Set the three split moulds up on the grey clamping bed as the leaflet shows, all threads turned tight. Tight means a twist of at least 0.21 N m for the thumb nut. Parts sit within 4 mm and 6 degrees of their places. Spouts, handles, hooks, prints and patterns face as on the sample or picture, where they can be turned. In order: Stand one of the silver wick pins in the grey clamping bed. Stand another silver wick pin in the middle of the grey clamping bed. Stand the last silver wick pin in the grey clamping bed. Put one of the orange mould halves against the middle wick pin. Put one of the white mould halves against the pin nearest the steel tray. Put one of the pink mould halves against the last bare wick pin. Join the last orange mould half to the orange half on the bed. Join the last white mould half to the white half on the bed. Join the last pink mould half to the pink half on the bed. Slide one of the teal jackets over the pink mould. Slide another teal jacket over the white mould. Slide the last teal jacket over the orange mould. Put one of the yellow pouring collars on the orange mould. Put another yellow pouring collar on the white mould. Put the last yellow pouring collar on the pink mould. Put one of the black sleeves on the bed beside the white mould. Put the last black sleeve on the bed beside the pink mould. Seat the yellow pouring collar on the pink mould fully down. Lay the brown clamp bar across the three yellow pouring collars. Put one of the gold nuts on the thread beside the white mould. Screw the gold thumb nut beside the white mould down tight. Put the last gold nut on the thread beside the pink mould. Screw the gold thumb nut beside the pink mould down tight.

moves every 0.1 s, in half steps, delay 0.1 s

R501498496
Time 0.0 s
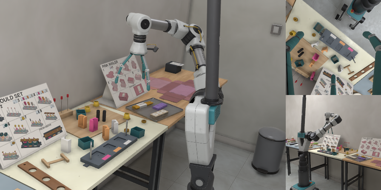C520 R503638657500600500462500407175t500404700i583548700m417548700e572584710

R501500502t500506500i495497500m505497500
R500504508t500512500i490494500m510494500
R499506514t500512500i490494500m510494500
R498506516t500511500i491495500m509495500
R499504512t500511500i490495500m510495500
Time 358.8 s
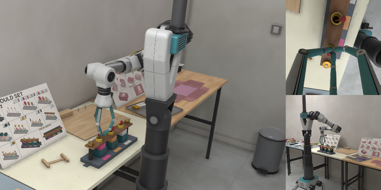C520 R468693621500600500568500426005t500491700i507504700m492504699e511622699

R501498496
R507498497
R515494499
R514480501
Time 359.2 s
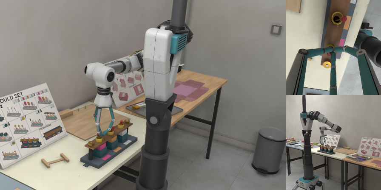C520 R468693621500600500568500426005t500491700i507504700m492504699e511622699

R512468501500498500500
R511464505500484500500
R516472510500468498500
R523482518500448498500
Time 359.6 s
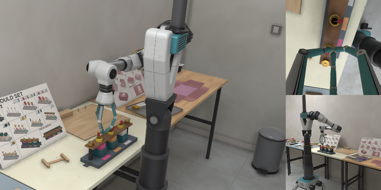C520 R470689622500600500569500428005t500491700i507504700m492504699e512620700

R528492523500434500500
R529496525500426500500e526456537
R531498526500422500500
R531498526500422500500
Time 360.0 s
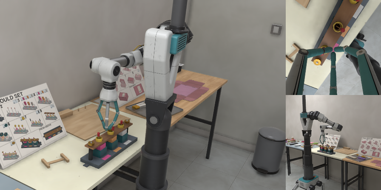C520 R474687626500600500590500456005t500491700i507504700m492504699e514614705

R531498528500422500500
R531498528500422500500
R531498528500422500500
R529498525500422500500
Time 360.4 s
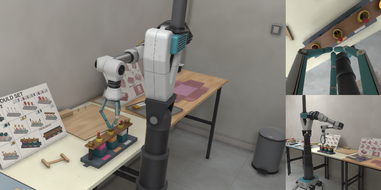C520 R479687631500600500600500501005t500491700i507504700m492504699e519608710

R527498525500426500500
R525498518500440500500
R517498514500456500500
R511498507500474500500
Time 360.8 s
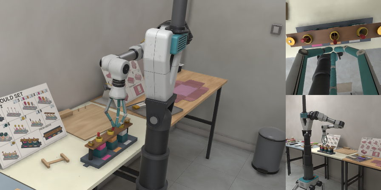C520 R483687636500600500590500544005t500491700i507504700m492504699e525602713

hold
hold
hold
R501512496502504500500e500498500
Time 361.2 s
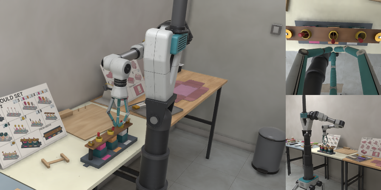C520 R485687637500600500584500554005t500491700i507504700m492504699e526601714

R499526496502506500500
R497534495502508500500
R494530499
R492518500500504500500
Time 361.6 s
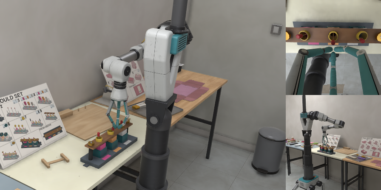C520 R484691637500600500586500551005t500491700i507504700m492504699e525602714

R489508504
R487500505
R484498507
R486498507
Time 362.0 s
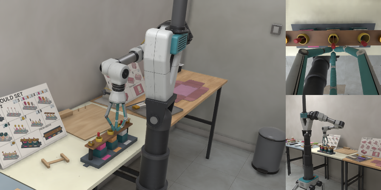C520 R483693638500600500587500550005t500491700i507504700m492504699e525603713

R488498506
R493498503
R494498501
hold
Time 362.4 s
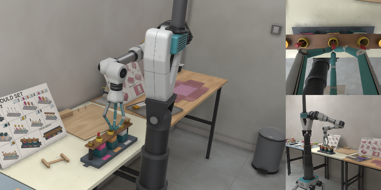C520 R480693639500600500587500550005t500491700i507504700m492504699e525603713

R496498499
hold
R498498500
R498498500
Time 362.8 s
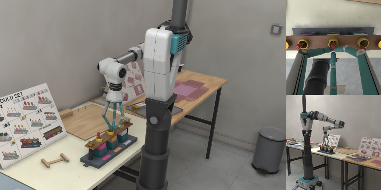C520 R479693640500600500587500550005t500491700i507504700m492504699e525602713

R498498500
R498498500
R500498498
R506498493
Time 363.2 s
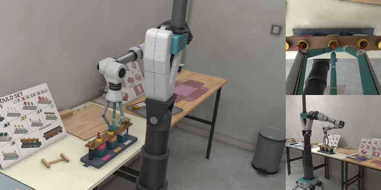C520 R479693640500600500587500550005t500491700i507504700m492504699e525602713

R512494491
R513482489
R510468494500504500500
R510464502500514500500
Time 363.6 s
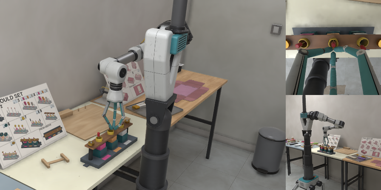C520 R480692639500600500587500550005t500491700i507504700m492504699e525602713

R513470513500528498500
R519482525500546498500
R523490534500560500500
R526496539502570500500
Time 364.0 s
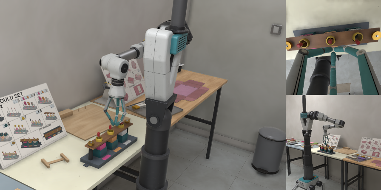C520 R482687641500600500593500537005t500491700i507504700m492504699e528600715

R527498541502574500500
R527498541500574500500
R525498541500570500500
R521498532500558500500
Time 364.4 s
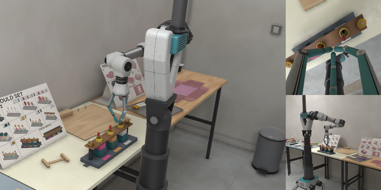C520 R486687649500600500600500495005t500491700i507504700m492504699e539597717

R517498523500544500500e538474505
R510498511
R503498503500512500500
hold
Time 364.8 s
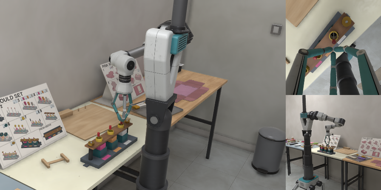C520 R490687654500600500594500467005t500491700i507504700m492504699e546593718

hold
hold
R502512499502496500500
R502524500502494500500
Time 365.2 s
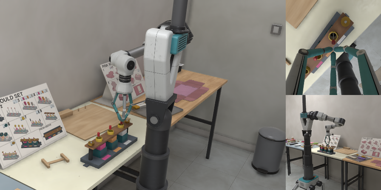C520 R490687654500600500594500465005t500491700i507504700m492504699e546593718

R503532503
R501530506500494500500
R500518508
R499508512
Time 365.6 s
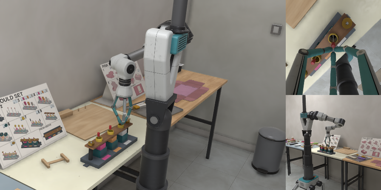C520 R490692655500600500595500468005t500491700i507504700m492504699e546595718

R499500512
R497498512
R498498508
R499498506
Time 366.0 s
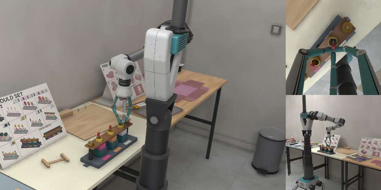C520 R489693658500600500595500469005t500491700i507504700m492504699e547594718

hold
R500498500
R500498500
R500498502
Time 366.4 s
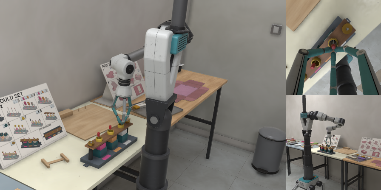C520 R489693659500600500595500469005t500491700i507504700m492504699e548593718

hold
R500498502
hold
R500498498
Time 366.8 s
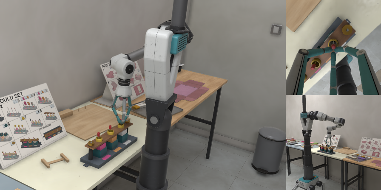C520 R489693659500600500595500469005t500491700i507504700m492504699e548593718

R504496491
R506492485
R504480482
R503462486
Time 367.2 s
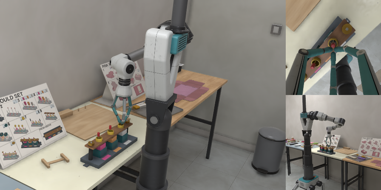C520 R489693658500600500595500469005t500491700i507504700m492504699e548593718

R500440492
R501426496
R501428496
R503442497
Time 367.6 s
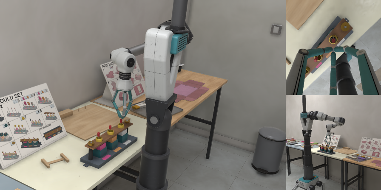C520 R489683657500600500595500469005t500491700i507504700m492504699e549591719

R501464496
hold
hold
hold
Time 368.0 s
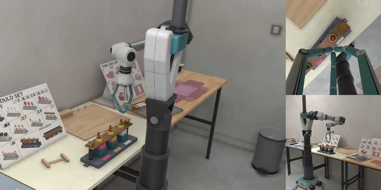C520 R489677657500600500595500469005t500491700i507504700m492504699e550588719

R501478496t500498500i502501500m498501500
R503458495t500492500i507504500m493504500
R503436495t500487500i512507500m489507500
R506428493t500484500i515508500m486508501
R506422493t500483500i516509500m485509501
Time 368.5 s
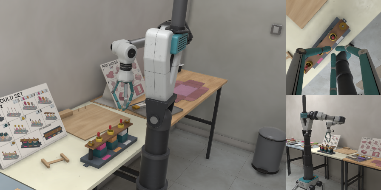C520 R490672657500600500595500469019t500483700i514508700m486508699e550586720

R506424493t500483500i515509500m484509500
R505430495t500486500i512507500m487507500
R505444495
R503464497m497502500
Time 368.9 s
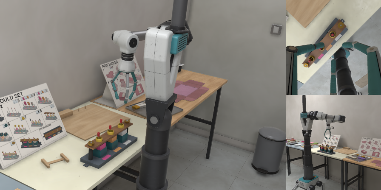C520 R491659657500600500595500469062t500462700i532519700m468519700e551582720

hold
R501494496
hold
hold
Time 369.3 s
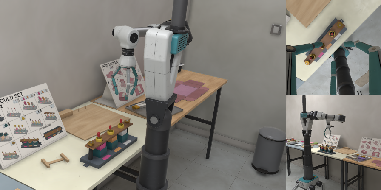C520 R491655657500600500595500469069t500459700i535520700m465521700e551581720

hold
hold
hold
hold
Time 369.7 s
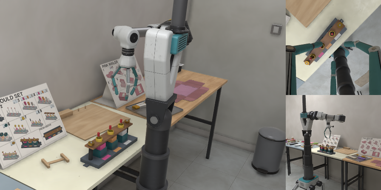C520 R491655657500600500595500469069t500459700i535520700m465521700e551581720

hold
hold
hold
hold
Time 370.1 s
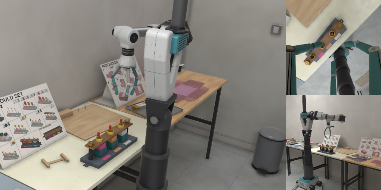C520 R491655657500600500595500469069t500459700i535520700m465521700e551581720

done
